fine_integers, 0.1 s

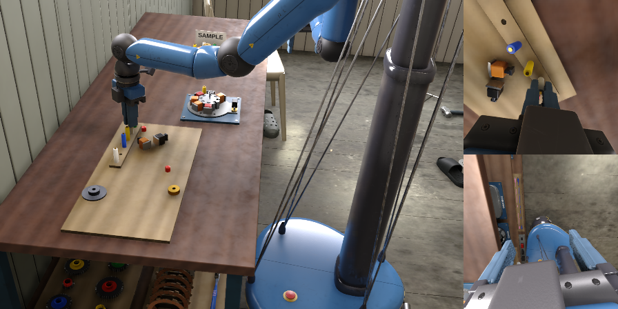R 178 -493 108, 0 0 -100, -94 -33 0, 94. L 620 120 58, 0 0 -100, 83 -56 0, 11. Base. Camera 110 1288 783, 14 -82 -55, -98 -21 5
17831,-49341,10758,-25576,18200,44,9400,62004,11993,5840,-27719,-14744,7,1059,0,0,0

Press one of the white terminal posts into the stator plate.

17829,-49339,10759,-25576,18199,43,9400,62019,11989,6507,-27726,-14750,-7,24,11,1,0
